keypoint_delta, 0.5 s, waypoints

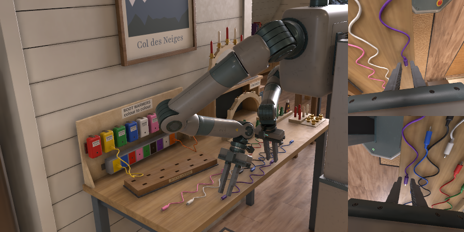R 429 757 1525, 18 97 19, -74 0 68, 26. L 166 755 1241, -34 86 -37, 74 0 -67, 26. Base. Camera 784, -2 32 95, 100 5 0

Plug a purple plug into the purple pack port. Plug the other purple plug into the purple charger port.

R500514500500500500500500500 L501515500499499499499499500 B500500500
